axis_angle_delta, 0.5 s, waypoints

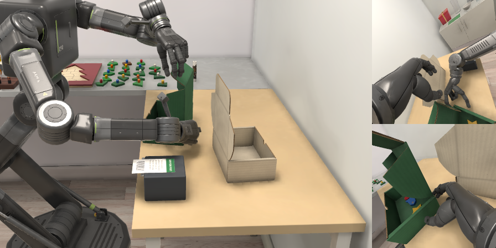R 497 -145 848, -41 71 -57, 86 50 0, 64, tips 15 7 124, 23 87 126, 7 87 125, -10 41 66, -21 39 60. L 483 -186 1067, 17 -16 -97, -56 79 -23, 52, tips 15 -13 124, 23 -80 126, 6 -80 125, -10 -40 66, -21 -39 59. Base. Camera 669 -1444 1455, -10 91 -40, 99 12 1

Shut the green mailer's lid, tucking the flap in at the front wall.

right position: 0.0 0.0 0.0; gripper: 6.5; thumb: 0.0 0.0 0.0; index: 0.0 0.0 -0.1; middle: 0.0 0.0 0.0; ring: 0.0 0.0 0.0; little: 0.0 -0.1 -0.1
left position: 4.4 5.1 0.2; rotation: -0.13 0.05 0.99 31.4; gripper: 5.2; index: 0.0 0.0 0.0; ring: 0.0 0.0 0.0; little: 0.0 0.0 0.0
base: 0.0 0.0 0.0
